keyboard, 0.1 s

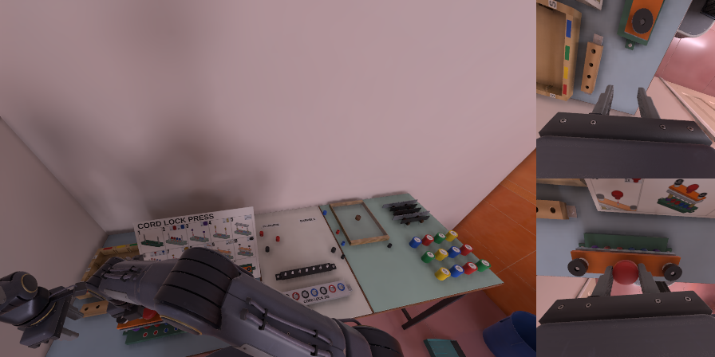R -356 680 192, 0 100 -1, 95 0 32, 40. L -535 656 149, 0 100 0, 41 0 -91, 40. Base. Camera 812, 0 64 77, 100 0 0

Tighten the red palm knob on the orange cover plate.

R> e12 x10
